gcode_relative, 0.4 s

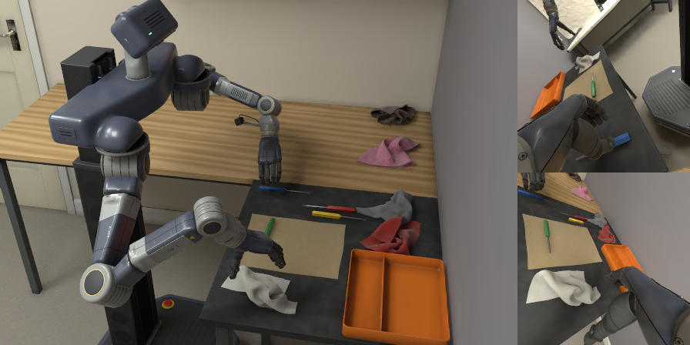R 422 -249 153, 0 0 -100, 71 71 0, 96, tips 15 -12 123, 21 106 124, 4 106 125, -13 107 122, -28 104 102. L 298 278 64, 4 0 -100, -21 98 0, 32, tips 15 -23 124, 21 -71 125, 3 -70 125, -12 -71 122, -28 -73 109. Base. Camera 761 -1295 1129, -25 81 -54, 96 29 -1

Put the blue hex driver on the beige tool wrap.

T1 G91 G1 X0.2 Y0.3 Z0.0
T2 G91 G1 X-7.5 Y14.2 Z-24.8 A-0.1 B-0.1 C-5.8 S32.5
